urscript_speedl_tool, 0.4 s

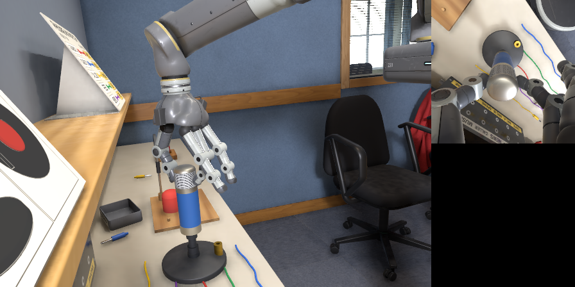R -82 211 625, 0 100 0, 85 0 -53, 40, tips 0 -34 175, 30 95 176, 0 29 177, -30 107 171. Base. Camera 430, -2 23 97, 100 8 0

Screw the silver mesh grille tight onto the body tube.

speedl(in_tool([-0.001, 0.000, -0.001, 0.00, -0.01, 1.15]), a=5)
rq_move(213)
set_thumb([0.000, 0.000, 0.000])
set_index([0.000, 0.000, 0.000])
set_middle([0.000, 0.000, 0.000])
set_ring([0.000, 0.000, 0.000])
set_base([0.000, 0.000, 0.000])
